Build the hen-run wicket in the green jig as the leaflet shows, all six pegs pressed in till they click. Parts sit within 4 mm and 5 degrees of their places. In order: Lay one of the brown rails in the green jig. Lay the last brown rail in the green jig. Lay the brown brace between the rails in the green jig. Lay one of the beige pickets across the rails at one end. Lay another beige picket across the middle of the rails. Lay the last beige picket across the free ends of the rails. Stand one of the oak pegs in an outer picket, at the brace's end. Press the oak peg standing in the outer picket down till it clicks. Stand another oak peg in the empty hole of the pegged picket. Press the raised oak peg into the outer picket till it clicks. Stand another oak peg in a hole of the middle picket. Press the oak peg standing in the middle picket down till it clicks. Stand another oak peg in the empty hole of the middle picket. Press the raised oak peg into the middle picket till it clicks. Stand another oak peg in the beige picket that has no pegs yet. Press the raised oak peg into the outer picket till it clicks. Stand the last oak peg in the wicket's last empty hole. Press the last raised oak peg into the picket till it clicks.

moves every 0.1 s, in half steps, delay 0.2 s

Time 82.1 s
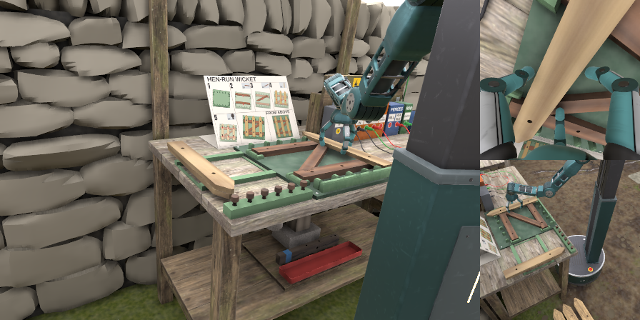C521 R597590537501600500412501452097t500445653i547527652m447531652e584537463

R437474506498556504500
R411484506500564506500
R391492505503568506500
R382494502505568506500
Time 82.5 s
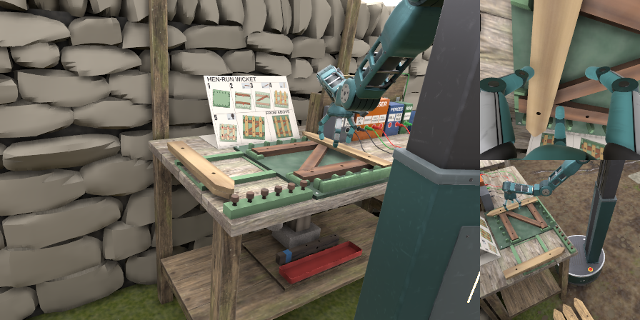C521 R591584538499600499402499480094t500444653i548527652m451528652e580530470

R378496500508568509500
R378496497509566513500
R380494496511566515500
R381494498512566516500
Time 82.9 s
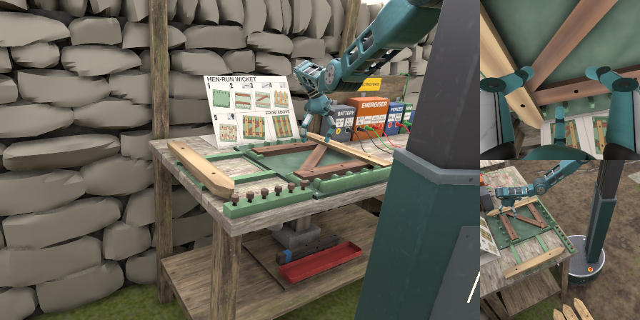C521 R567583539495600504404494528095t500444653i548528652m451528652e569519478

R384494495513566518500
R387494489512566519500
R393494478506566516500
R398496469501566513500
